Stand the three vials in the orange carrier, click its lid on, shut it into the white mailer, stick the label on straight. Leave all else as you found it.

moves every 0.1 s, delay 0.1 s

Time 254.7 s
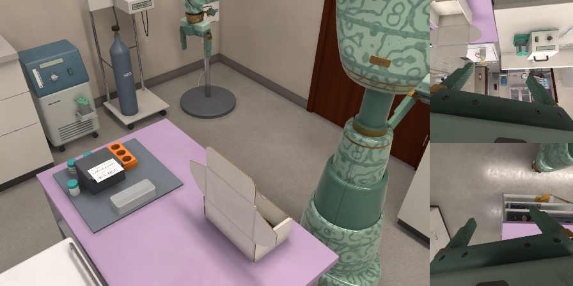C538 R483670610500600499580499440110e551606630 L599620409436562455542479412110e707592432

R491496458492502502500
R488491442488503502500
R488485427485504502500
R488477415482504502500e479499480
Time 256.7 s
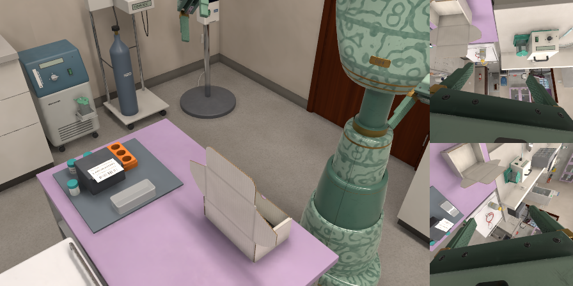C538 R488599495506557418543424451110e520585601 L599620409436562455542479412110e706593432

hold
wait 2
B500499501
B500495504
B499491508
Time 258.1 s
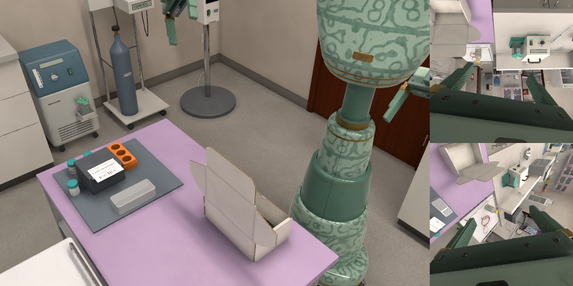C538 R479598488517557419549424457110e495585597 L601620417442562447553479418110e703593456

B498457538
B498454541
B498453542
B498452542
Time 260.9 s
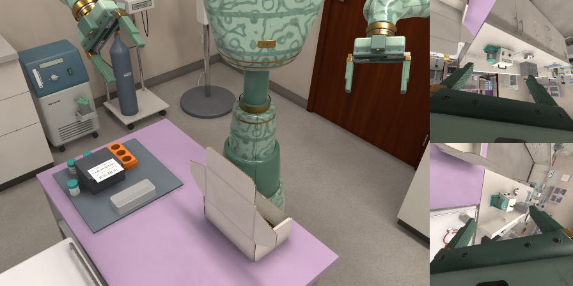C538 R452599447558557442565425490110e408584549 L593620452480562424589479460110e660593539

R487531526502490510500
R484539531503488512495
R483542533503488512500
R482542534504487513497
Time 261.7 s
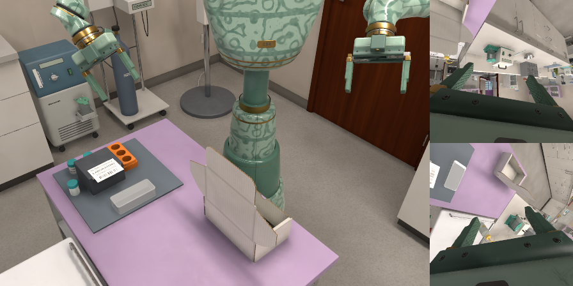C538 R439632473550580467586451511093e403572562 L593620452480562424589479460110e660592539

R481542534503487513500
R480542534503487514496
R480541534504487514500
R480540533504488513497
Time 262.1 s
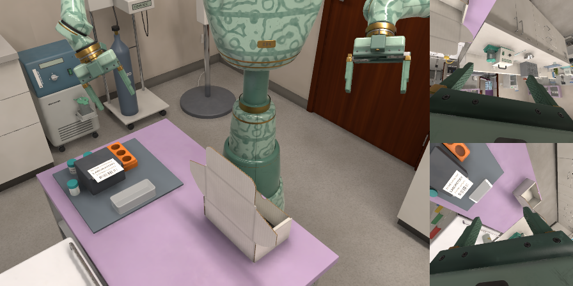C538 R431651488538590479591467527086e403568564 L593620452480562424589479460110e660593539

R480541533503488513500
R480541533503487513496
R480541533504487514500
R479540532503488514497
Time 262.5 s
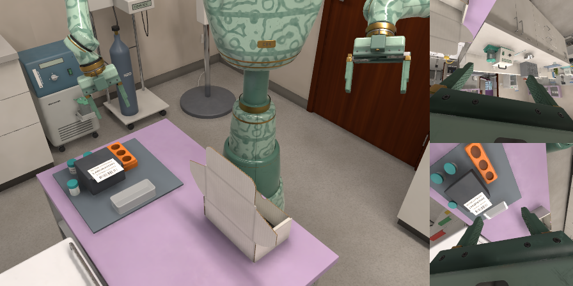C538 R423669503524597491589483543079e403571564 L593620452480562424589479460110e660593539

R480540533503488513500
R481541531503488513500
R484544525503490511500
R488546520502493508500
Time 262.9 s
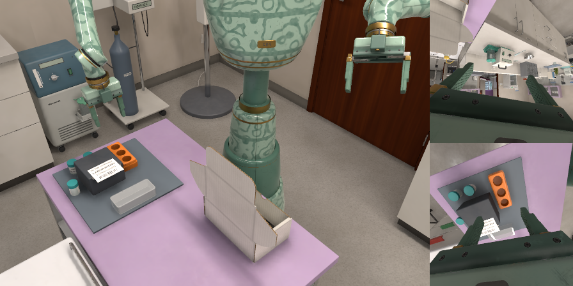C538 R416684515508600497582495557076e403577566 L593620452480562424589479460110e660592539

R493541511501496505500
R497532504500498503497
R500518501
hold
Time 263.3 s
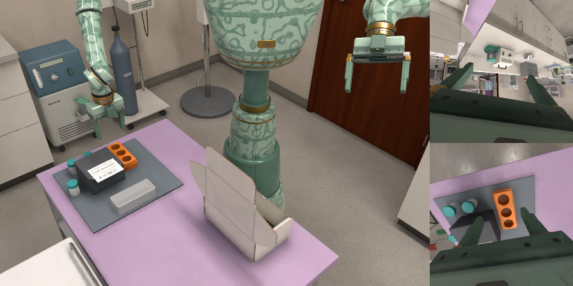C538 R412703521500600500578500563073e407594569 L593620452480562424589479460110e660593539

R500500499500501500500
hold
hold
R500499500
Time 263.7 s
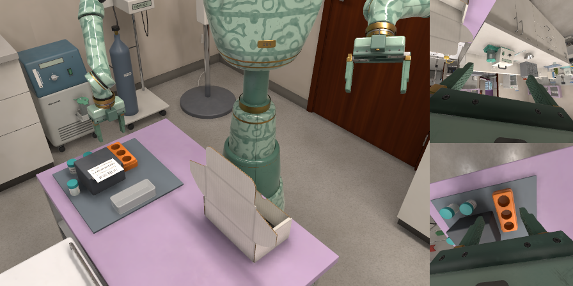C538 R412703520500600500578500562073e407594568 L593620452480562424589479460110e660592539

hold
hold
hold
R501512502
R502526504
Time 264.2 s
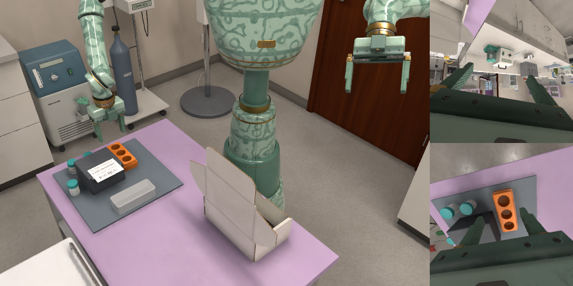C538 R412704520500600500578500562073e407594568 L593620452480562424589479460110e660593539

R503534504
R503534504500501500500
R502531502
R500526501
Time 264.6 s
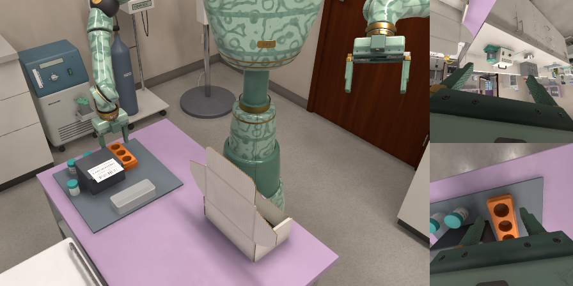C538 R413719522501600500579499562073e415609568 L593620452480562424589479460110e660593539

R500515500
hold
R500500500
R500500501500500500471
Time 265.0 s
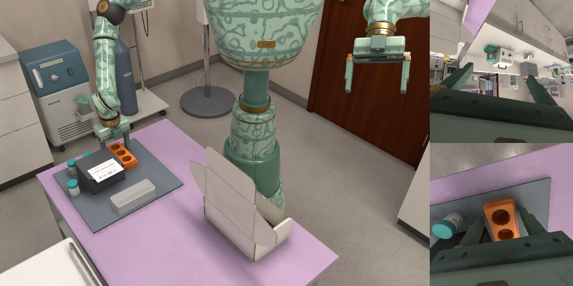C538 R413723522500600500579500562073e417612567 L593620452480562424589479460110e660592539

hold
hold
hold
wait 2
R505495503
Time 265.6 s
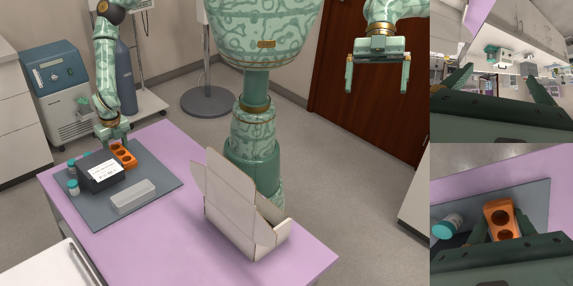C538 R413723522500600500579500562055e417612567 L593620452480562424589479460110e660593539

R509492507
R510497509
R509505508500500500514
R506505505
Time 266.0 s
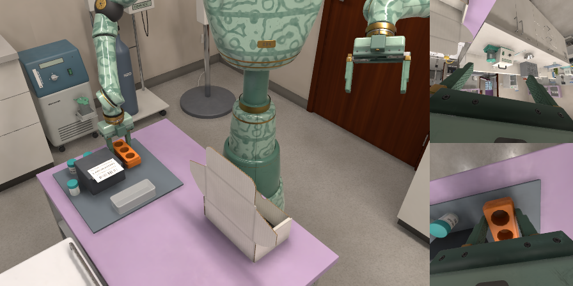C538 R417723525500600500579500561060e416611569 L593620452480562424589479460110e660593539

hold
hold
R500498501
R501491501
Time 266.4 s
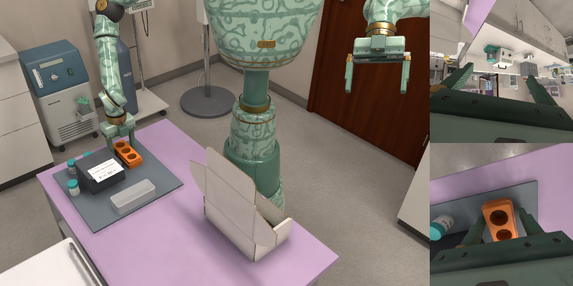C538 R418723526500600500579500562069e416610570 L593620452480562424589479460110e660593539

R501482500
R500472500
R500467500
R500470500
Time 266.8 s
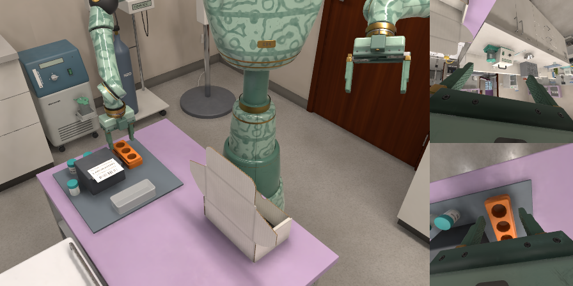C538 R418712526500600500579500562069e410601570 L593620452480562424589479460110e660593539

R500477501
R500487500
R500495500
hold
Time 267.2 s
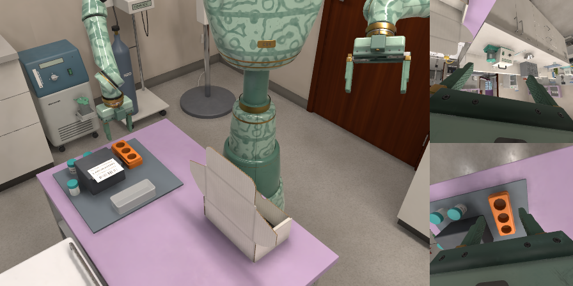C538 R418706526500600500579500562069e407595570 L593620452480562424589479460110e660593539

hold
R500488499
R499476497499502500497
R494474490499509500500
R490478482500515500500
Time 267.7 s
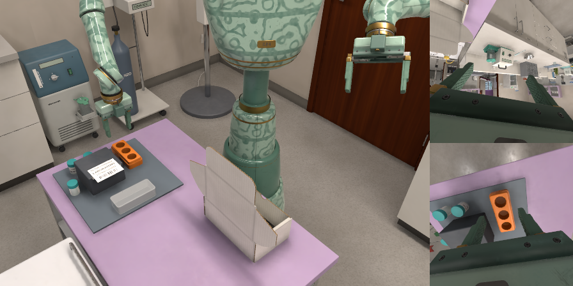C538 R417699525500600499581501559066e405587569 L593620452480562424589479460110e660592539

R487485474500520499500
R484491470500524499496
R483494467500526500500
R483495467500527500497
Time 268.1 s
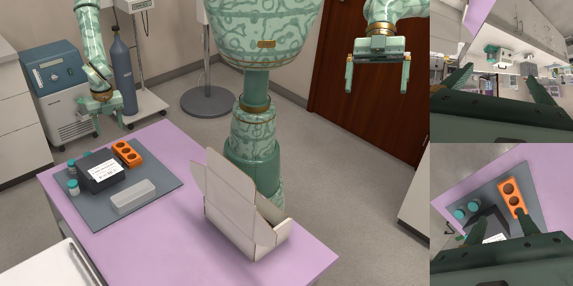C538 R411694513500600500595500531062e406591566 L593620452480562424589479460110e660593539

R483495467500527500500
R482494467500526500500
R482494467500526501500
R482495467499527501495
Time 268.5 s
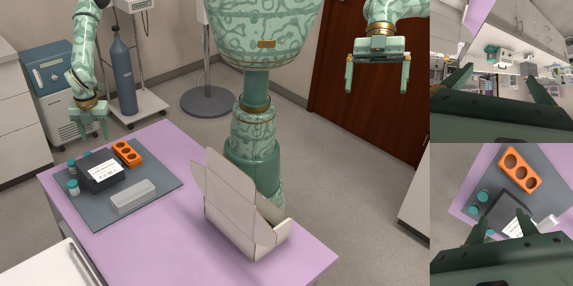C538 R403692499501600500600499491059e411600558 L593620452480562424589479460110e660592539

R483495467499527501500
R483494467500526501500
R484495470500524501500
R487496475499520501500
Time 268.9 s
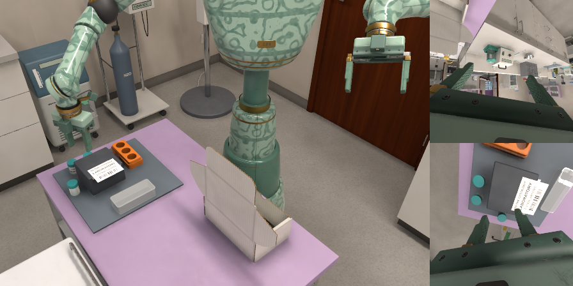C538 R396690486501600500590500457054e417604548 L593620452480562424589479460110e660593539

R492497486499511501500
R496499496500504501497
R498500501500500501497
hold
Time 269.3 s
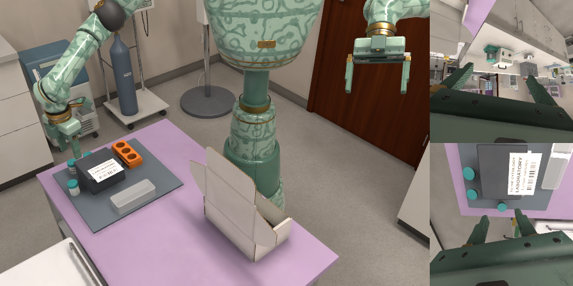C538 R392689479501600500580500441051e423605538 L593620452480562424589479460110e660593539

hold
hold
R500499500
L500501501
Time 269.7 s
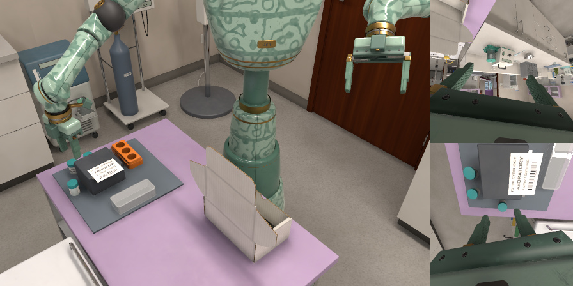C538 R392689479500600500581500441051e423605538 L593620452480562424589479460110e660593539

Re497502503 L500503501e499507501
Re495504505 L500506500e499511501
Re494505505 L500508500e499513500
R500499500e494505505 L500508500e499513500
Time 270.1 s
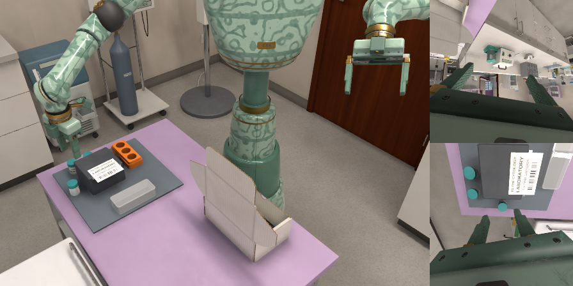C538 R392689479500600500581500441051e422606540 L593622452480562424589479459110e660595539

Re494507506 L500511501e499515500
Re493507506 L500512501e499516500
Re492508506 L500514501e499518500
Re492508506 L500516500e499519500
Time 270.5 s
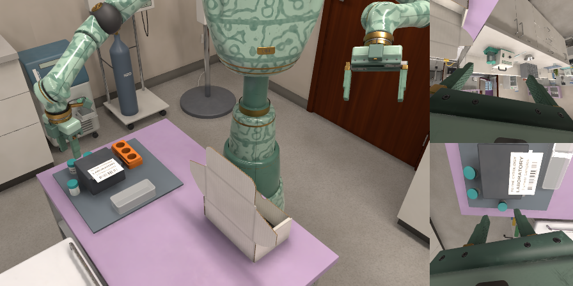C538 R392688479500600500581500441051e418609543 L593627452480562424589479460110e659603539

Re492509506 L500517500e499521500
Re492509506 L500518500e499522500
Re492510506 L500519501e499523500
Re493510506 L500520500e499523500
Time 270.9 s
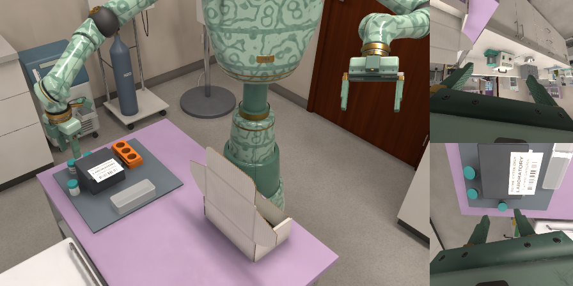C538 R392689479500600500581500441051e414614545 L593635452480562424589479460110e659613539

Re493510505 L500521500e499524500
R500499500e493510505 L500522500e499524500
Re493511504 L500523501e500525500
Re494511504 L500523501e500525500
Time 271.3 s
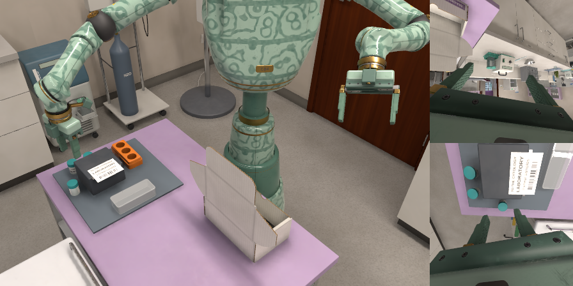C538 R392689479500600500581500441051e412617547 L593644452480562424589479460110e659621539

Re494511504 L500523501e499525500
R500499501500501500500e494510503 L500522500e499525500
Re495510503 L500522500e499525500
Re496511502 L500522500e499524500
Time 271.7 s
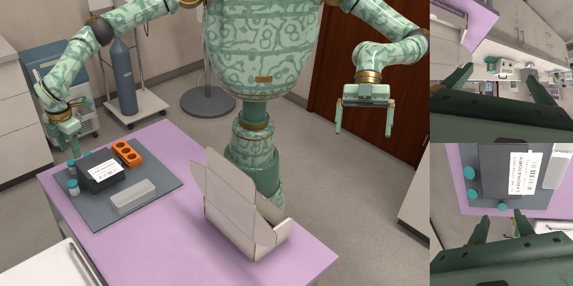C538 R392688479500600500581500441051e409622549 L593655452480562424589479460110e659634540

R500500500e496510502 L500522500e500523500
Re496510501 L500521501e500523499
Re496511501 L500519501e500523499
Re497511501 L500518500e500523499
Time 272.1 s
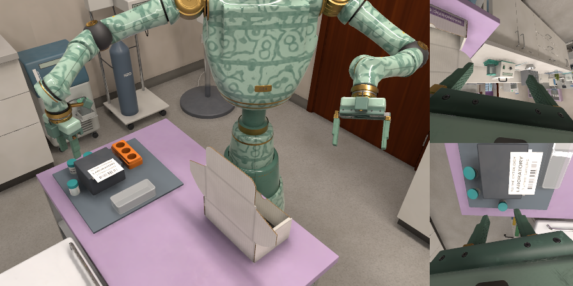C538 R392688479500600500581500441051e407626550 L593663452480562424589479460110e658642539

Re497511501 L500518500e500522498
Re497511501 L500517500e500522498
Re497510501 L500514500e500520498
Re498509500 L500513501e500517499
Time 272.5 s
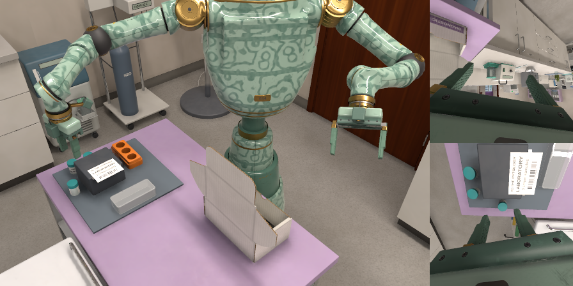C538 R392688479500600500581500441051e406631551 L593672452480562424589479460110e659653539

R500500501e499507500 L500511501e500514499
Re499506500 L500510501e500512499
L500509500e499510499
R500501500 L500506500e499508500
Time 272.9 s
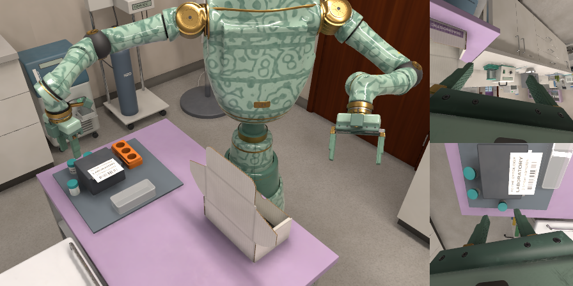C538 R392688479500600500581500441051e405634551 L593677452480562424589479460110e659659538

L500504501e499506500
L500502501e499505500
hold
hold
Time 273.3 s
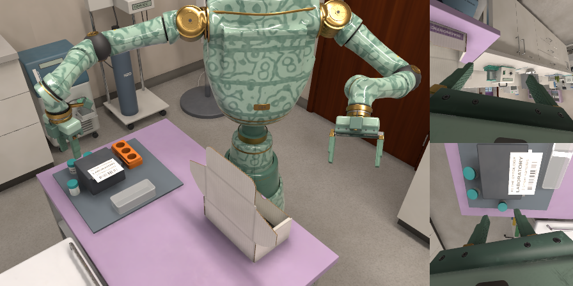C538 R392689479500600500581500441051e405635551 L593678452480562424589479460110e658661538

hold
R496508496
R492518491
R492529489
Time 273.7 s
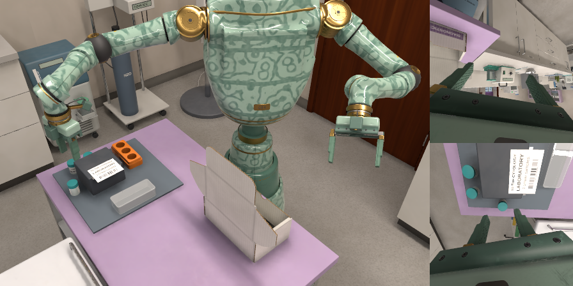C538 R391692477500600500581500441051e406638548 L593678452480562424589479460110e658661538

R493536491
R496534495500500500500
R498526498
R500515500
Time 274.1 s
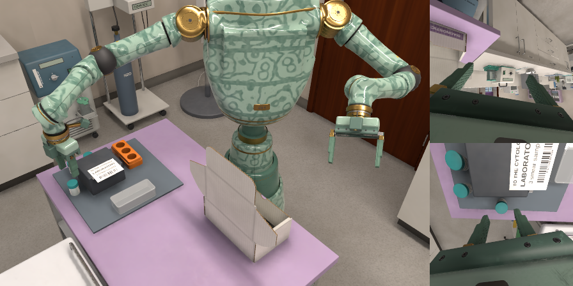C538 R389706475501600500581500441051e410645544 L593678452480562424589479460110e658661538

hold
hold
hold
R499511499
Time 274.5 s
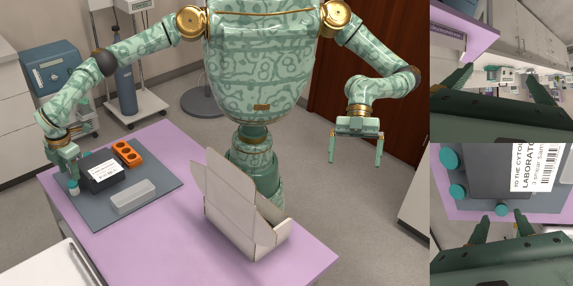C538 R389707475500600500581500441051e410646544 L593678452480562424589479460110e658661538

R498522499
R499527499
R500524499
R500514500
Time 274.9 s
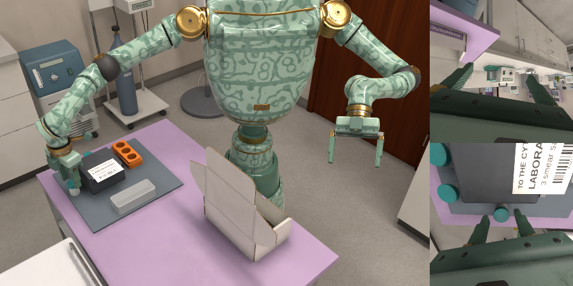C538 R388717474501600500581500441051e412650541 L593678452480562424589479460110e658661538

R500505501
hold
R500499500500500500475
R500499500
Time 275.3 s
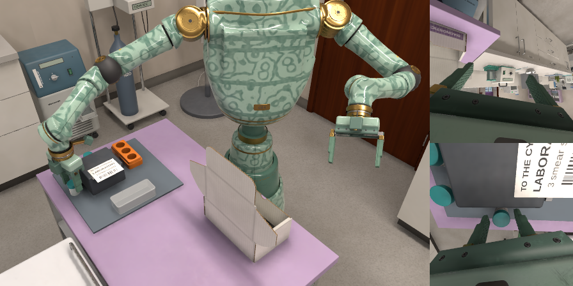C538 R388718474500600500581500441039e413651541 L593678452480562424589479460110e658661538

hold
hold
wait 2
R500486501
R500472501
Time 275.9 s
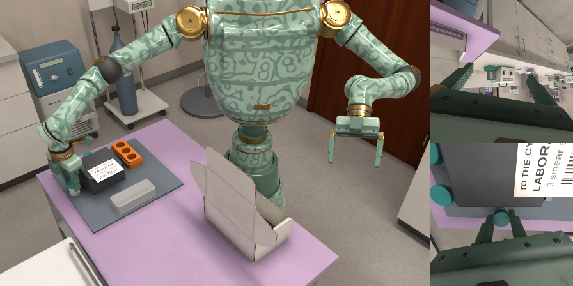C538 R388718474500600500581500441031e413651541 L593678452480562424589479460110e658661538

R501461502500499500500
R503457503500497500500
R509464508500491500500
R516475515500484500500
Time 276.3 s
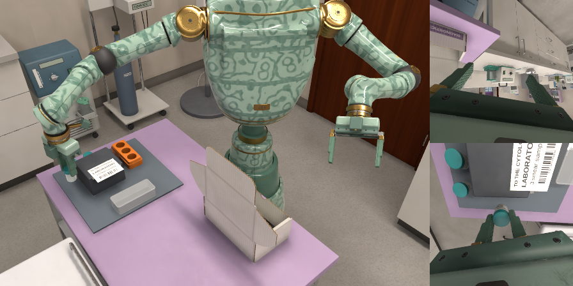C538 R390700476499600499584500446031e408642546 L593678452480562424589479460110e658661538

R522487521501479499500
R526494525501476499500
R529499526501474499500
R531500528501472499500
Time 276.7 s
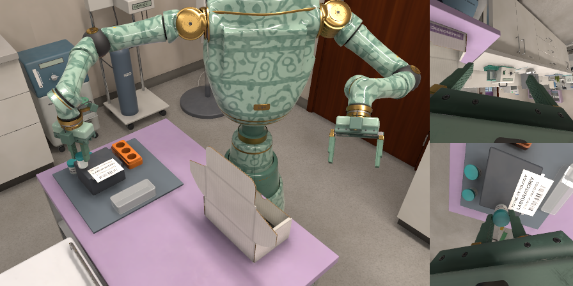C538 R401697485499600500597501477031e403629557 L593678452480562424589479460110e658661538

R530500528500472499500
R530500528500471499500
R530500529501471499500
R530500529501472500500
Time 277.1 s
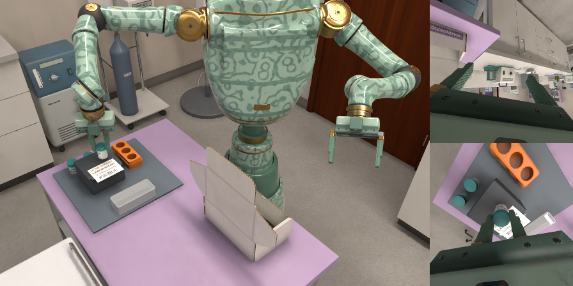C538 R414697497499600500598501519031e403612563 L593678452480562424589479460110e658661538

R531500528500472500500
R530501527500473499500
R525507524501476499500
R518514518501482500500
